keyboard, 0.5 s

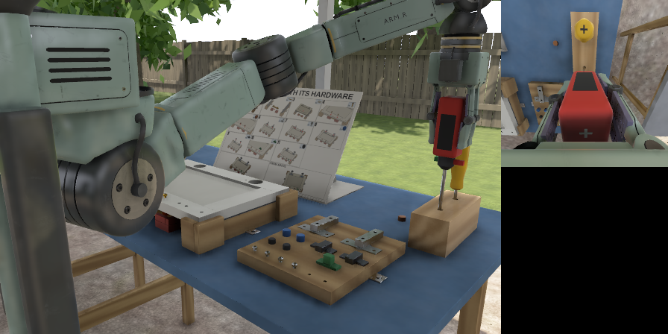R 364 145 772, 0 100 0, 74 0 -67, 42. Base. Camera 360, 0 26 97, 100 0 0

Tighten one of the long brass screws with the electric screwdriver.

> a97 r13 w25 q6 x10
